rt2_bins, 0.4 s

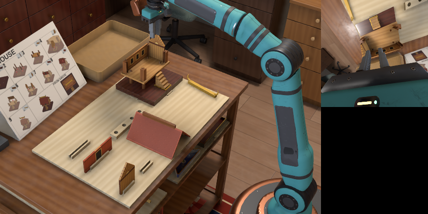R 765 -12 1118, 0 0 -100, 14 99 0, 22. Base. Camera -159 1347 2116, 42 -64 -64, -83 -56 2

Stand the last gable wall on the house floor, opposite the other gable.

0 91 203 128 129 127 78 203 128 128 128
